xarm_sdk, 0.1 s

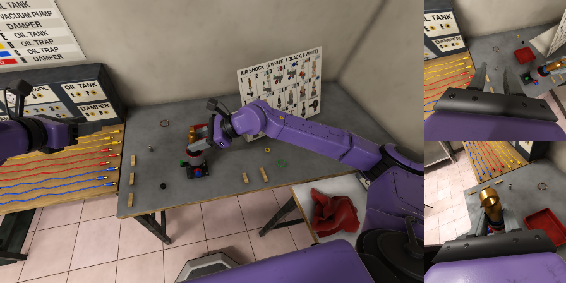R 481 -37 181, 23 78 -58, 96 -28 1, 35. L 517 229 290, 69 -39 -61, -50 -87 0, 39. Base. Camera 122 -16 652, 59 -13 -80, -22 -98 0
right.set_servo_cartesian([480.7, -37.3, 181.1, 179.4, -54.3, 74.4])
right.set_gripper_position(312)
left.set_servo_cartesian([516.7, 228.7, 289.7, -179.9, -52.4, -30.0])
left.set_gripper_position(350)
base.move(0.0, 0.0, 0.0)

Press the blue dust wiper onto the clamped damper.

right.set_servo_cartesian([480.7, -37.1, 180.8, 179.4, -54.0, 74.4])
right.set_gripper_position(240)
left.set_servo_cartesian([517.3, 228.7, 289.6, -180.0, -52.3, -29.9])
base.move(0.1, 0.0, 0.0)
